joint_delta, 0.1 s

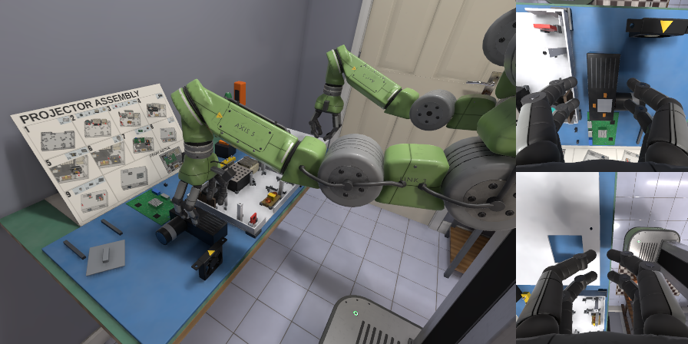R joints 9 -26 92 45 123 144 -68, 471 -258 130, 1 0 -100, -100 -4 -1, 14, tips 18 -15 146, 18 15 146, -18 16 146, -18 -15 146. L joints 9 7 60 39 51 -135 -48, 569 272 92, 0 0 -100, -1 100 0, 71, tips 19 43 147, 18 -43 147, -18 -43 146, -18 43 147. Torso joints 684. Base. Camera 213 622 506, 43 -73 -53, -84 -54 6

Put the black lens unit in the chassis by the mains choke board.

R500500500500500500500501i500500500m500500501r500500500 L500500464513472540473501t500500500i500500500m500500500r500500500 B500500500
